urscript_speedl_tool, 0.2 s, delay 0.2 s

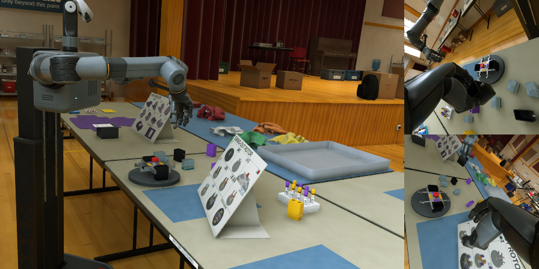R -67 302 1463, 0 100 0, 38 0 93, 45, tips 17 16 123, 26 78 124, 6 78 124, -13 40 66. L -103 324 1962, 27 96 -8, 31 0 95, 29, tips 16 -25 123, 26 -71 124, 6 -71 125, -14 -43 56. Base. Camera 1425, 2 23 97, 100 -8 0

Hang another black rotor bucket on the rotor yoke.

speedl(in_tool([0.000, 0.000, 0.000, 0.00, 0.00, 0.00]), a=5) # right
rq_move(135) # right
set_thumb([0.000, 0.000, 0.000]) # right
set_index([0.000, 0.000, 0.000]) # right
set_middle([0.000, 0.000, 0.000]) # right
set_ring([0.000, 0.000, 0.000]) # right
speedl(in_tool([0.004, -0.223, 0.111, 0.45, -0.28, 1.08]), a=5) # left
rq_move(217) # left
set_thumb([0.000, 0.000, 0.000]) # left
set_index([0.000, 0.000, 0.000]) # left
set_middle([0.000, 0.000, 0.000]) # left
set_ring([0.000, 0.000, 0.000]) # left
set_base([0.000, 0.000, 0.00])
